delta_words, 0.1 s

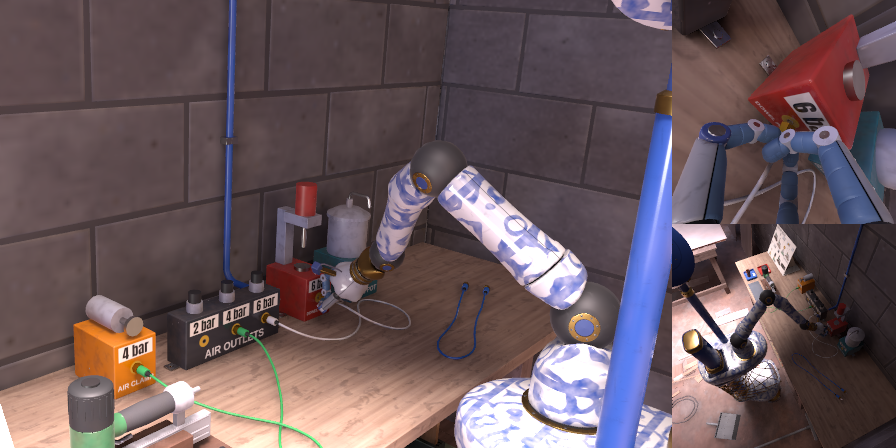R 16 643 1585, -48 67 57, 43 -38 82, 10, tips 0 -12 132, -8 -9 116, -7 13 133. Base. Camera 693, 2 28 96, 100 -6 0

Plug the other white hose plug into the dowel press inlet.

R right 1 down 2 tipaway 4 ccw 2 tipleft 4 open 1t500499500i500501499m498500500 B500500500
